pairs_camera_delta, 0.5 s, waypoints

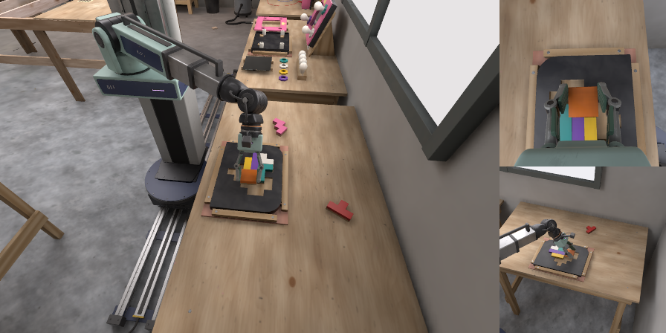R -4 33 736, -5 98 21, -100 -7 6, 50. Camera 642, 0 -67 -74

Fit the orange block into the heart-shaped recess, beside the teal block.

position x=-1 y=-1 z=+11 rotation rx=+0.3 ry=+0.7 rz=+0.7 grip=-11
